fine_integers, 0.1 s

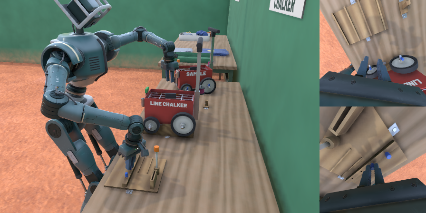R 415 -359 792, -19 8 -98, -42 -91 1, 11. L 420 352 960, 4 7 -100, 87 -50 1, 26. Base. Camera 786 -1250 1459, -24 89 -38, 97 26 0
41479,-35869,79181,-30178,6628,3138,1072,41997,35178,96005,-26881,-15535,-1105,2569,0,0,0

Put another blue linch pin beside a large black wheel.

41479,-35869,79531,-30176,6622,3137,0,41997,35181,96005,-26881,-15537,-1105,2569,-2,-14,-2
